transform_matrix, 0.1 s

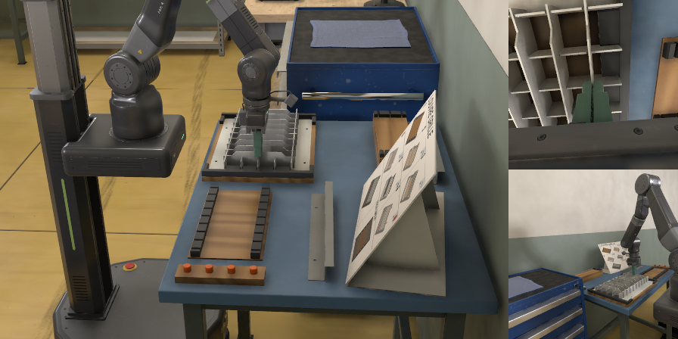R 415 -169 64, 0 0 -100, 0 -100 0, 1. Base. Camera 584 -1818 853, -10 89 -45, 100 9 -3
matrix: 1.000 0.000 -0.002 0.415 0.000 -1.000 0.004 -0.169 -0.002 -0.004 -1.000 0.064; gripper: 0.001
base: 0.000 0.000 0.000

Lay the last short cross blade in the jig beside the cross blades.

matrix: 1.000 -0.001 -0.001 0.415 -0.001 -1.000 0.003 -0.169 -0.001 -0.003 -1.000 0.063; gripper: 0.020
